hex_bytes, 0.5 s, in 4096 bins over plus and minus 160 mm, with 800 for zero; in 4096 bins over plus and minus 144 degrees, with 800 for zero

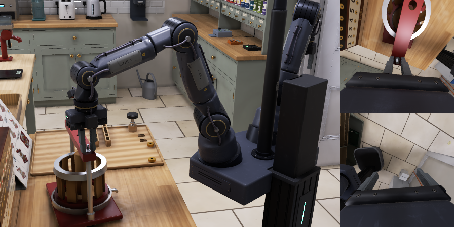R 638 538 2043, 0 100 0, 73 0 68, 110. L -230 576 1207, 0 100 0, 85 0 53, 20. Base. Camera 1704, 1 36 93, 100 -3 0

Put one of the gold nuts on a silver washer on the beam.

80080080080080080000081B80C6DE7FF8007FCC74800800800
